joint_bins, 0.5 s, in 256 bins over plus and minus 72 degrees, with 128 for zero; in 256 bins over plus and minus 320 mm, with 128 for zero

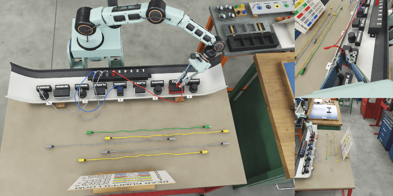R joints -85 68 -20 51 -16 94 137, 293 481 79, 40 -61 -69, -86 -50 -6, 14. Torso joints 387. Base. Camera 964 183 1397, -41 7 -91, 8 100 5

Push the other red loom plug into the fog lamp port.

128 125 128 130 128 128 127 53 128 128 128 128
